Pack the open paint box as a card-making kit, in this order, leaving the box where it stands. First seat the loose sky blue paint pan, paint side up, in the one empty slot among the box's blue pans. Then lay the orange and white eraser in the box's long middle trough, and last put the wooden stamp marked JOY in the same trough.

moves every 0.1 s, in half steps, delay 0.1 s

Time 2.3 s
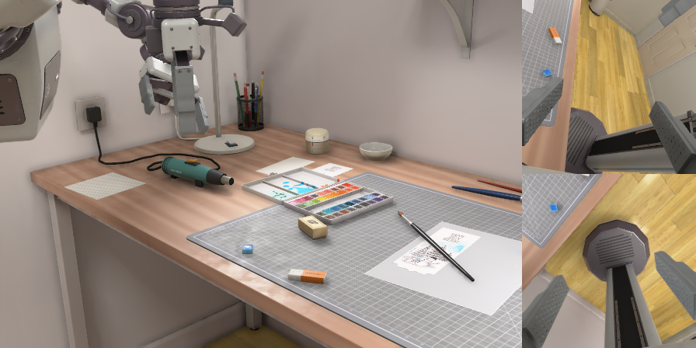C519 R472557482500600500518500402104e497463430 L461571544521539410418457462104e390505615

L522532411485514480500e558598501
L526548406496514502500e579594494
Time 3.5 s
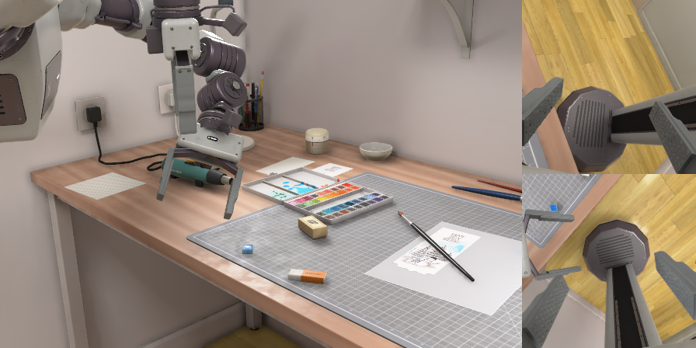C519 R472557482500600500518500402104e497463431 L472598501481564426406467496104e450530601

L530526535548520482500e579434445
L535518544548516482500e567432444
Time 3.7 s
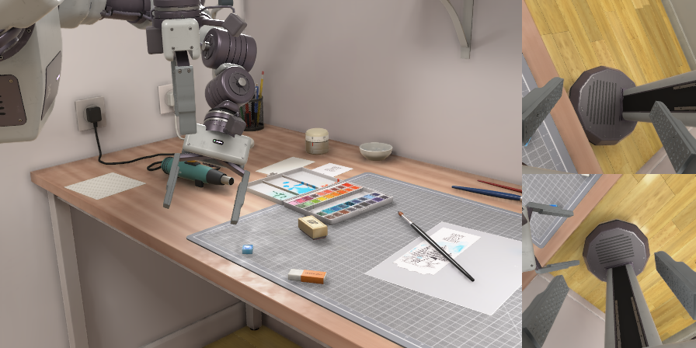C519 R472557482500600500518500402104e497463431 L474602504479577440404472498104e459523596

L539510549544514482500e558436448
L544500549542512481500e548438451
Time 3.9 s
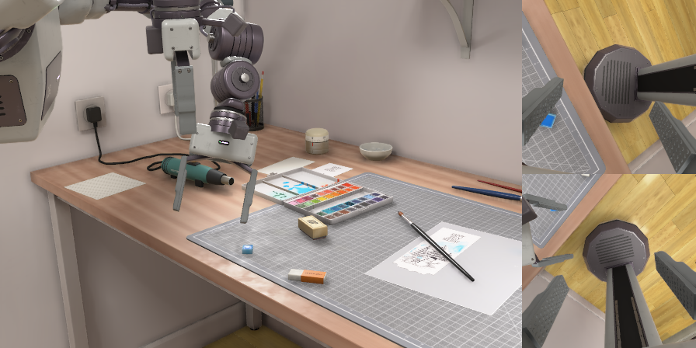C519 R472557482500600500518500402104e496463431 L478604508481588456402478500104e466516590

L544494549538512480500e538444451
L540490547534510482500e532444454
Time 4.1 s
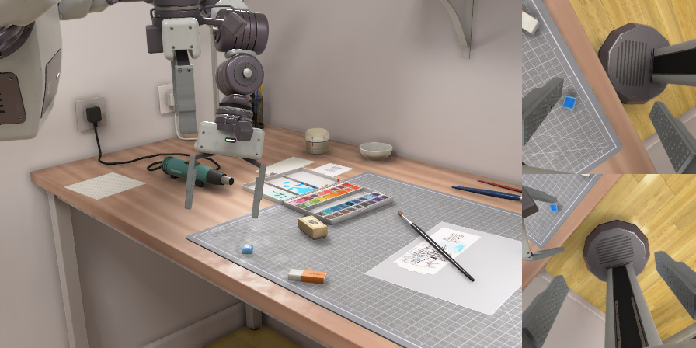C519 R472557482500600500518500402104e497463431 L483605514485594470401485501104e471510585

L538486543530508484500e525450459
L533486537526506486500e520462463
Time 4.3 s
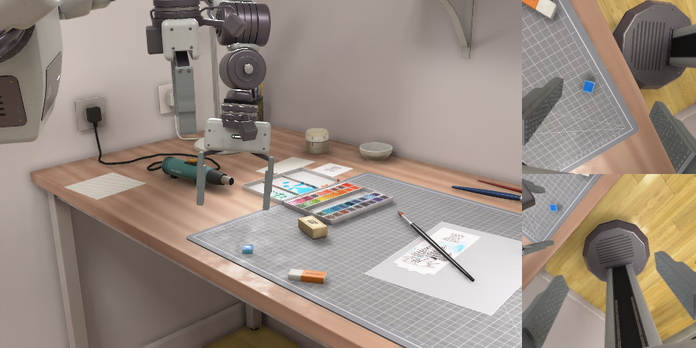C519 R472557482500600500518500402104e496463431 L487604519491598483400491504104e474504581

L527486528520504489500e514472473
L520488521514504490500e508478481
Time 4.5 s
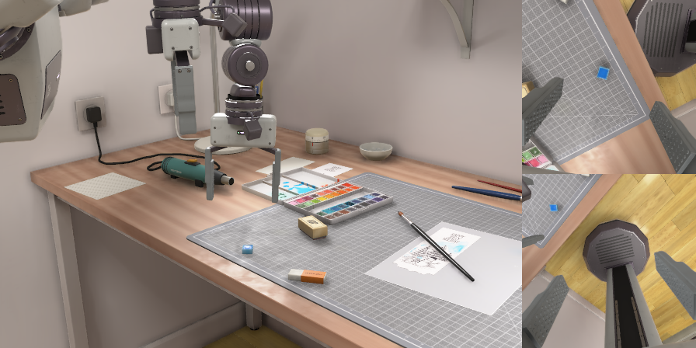C519 R472557482500600500518500402104e497463431 L491602524496600493400496506104e477499577

L511490512509502494500
hold
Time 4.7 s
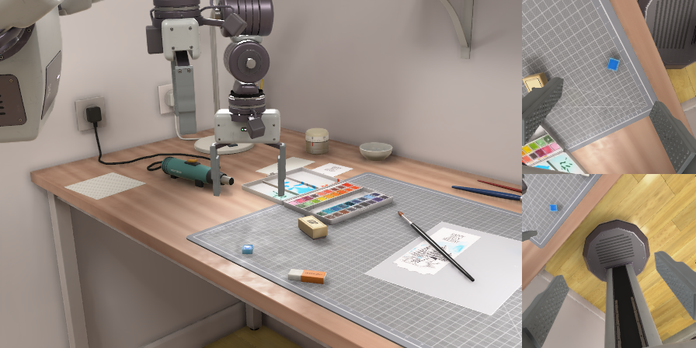C519 R472557482500600500518500402104e497463431 L494601526499600498400499507104e477496575

hold
L498500499
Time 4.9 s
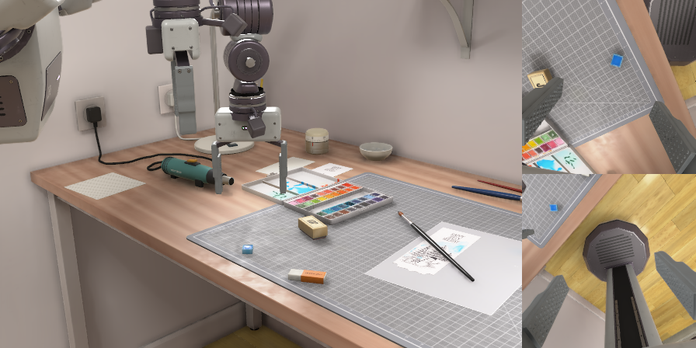C519 R472557482500600500518500402104e496463431 L494601527500600500400500507104e478496574

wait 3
L497498498
L495496497
